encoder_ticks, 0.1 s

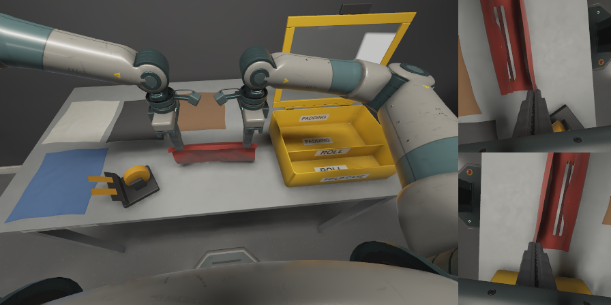R joints 81 32 -80 121 -94 98 0, 491 -102 992, -1 1 -100, 100 -3 -1, 2. L joints 108 31 -114 120 -83 70 -8, 502 121 991, -1 0 -100, -100 3 1, 2. Torso joints 745. Base. Head -6 54. Camera 128 -7 1460, 58 -6 -82, -10 -100 0
2965,2407,1142,3424,984,3166,2049,2,3275,2401,749,3413,1105,2841,1962,2,745,0,0,2048,1984,2667

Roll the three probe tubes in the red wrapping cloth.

2985,2392,1151,3315,1009,3180,1960,4,3271,2383,765,3301,1163,2873,1861,0,744,0,0,2048,1983,2667
